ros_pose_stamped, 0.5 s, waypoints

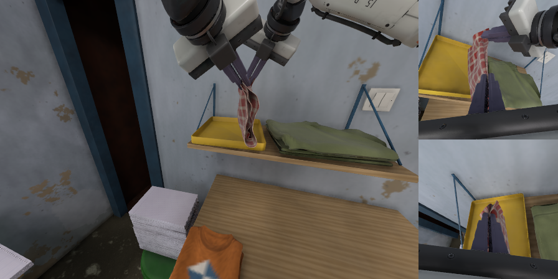R 655 -260 1413, 76 -3 -65, -42 -79 -46, 3. L 502 -170 1410, 61 -65 -45, -39 -75 54, 3. Base. Head -11 23. Camera 161 -18 1412, 90 -18 -39, -20 -98 0
right_pose: {position: {x: 0.6552, y: -0.2598, z: 1.4131}, orientation: {x: -0.855, y: 0.302, z: -0.402, w: 0.126}}
right_gripper: {position: 0.0034}
left_pose: {position: {x: 0.5019, y: -0.1698, z: 1.4099}, orientation: {x: 0.850, y: -0.070, z: 0.387, w: 0.350}}
left_gripper: {position: 0.0033}
base: {forward: 0.0000, left: 0.0000, turn_left: 0.000}
head: {pan: -0.199, tilt: 0.398}

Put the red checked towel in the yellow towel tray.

right_pose: {position: {x: 0.7418, y: -0.3212, z: 1.4064}, orientation: {x: -0.850, y: 0.293, z: -0.413, w: 0.143}}
right_gripper: {position: 0.0050}
left_pose: {position: {x: 0.5858, y: -0.2376, z: 1.4026}, orientation: {x: 0.843, y: -0.035, z: 0.386, w: 0.372}}
left_gripper: {position: 0.0056}
base: {forward: -0.0003, left: -0.0001, turn_left: 0.000}
head: {pan: -0.197, tilt: 0.398}
